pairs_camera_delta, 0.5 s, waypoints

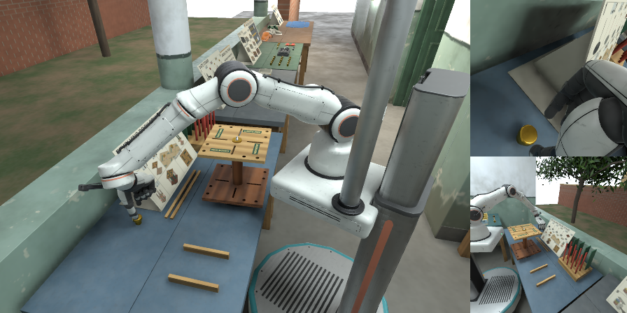R -362 189 1066, 2 83 55, -10 -55 83, 29, tips 21 32 176, 22 102 178, 9 62 106, -14 57 94, -30 55 85. Base. Camera 816, -1 -84 -55

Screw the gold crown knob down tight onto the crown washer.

position x=-8 y=+37 z=+23 rotation rx=-0.1 ry=-0.2 rz=+0.5 grip=+1 thumb thumb_x=+0 thumb_y=-1 thumb_z=+1 index index_x=+0 index_y=+0 index_z=+0 middle middle_x=+0 middle_y=+0 middle_z=+0 ring ring_x=+0 ring_y=+0 ring_z=+0 little little_x=+0 little_y=+0 little_z=+0 | base forward=+0 left=+0 turn_left=+0.0
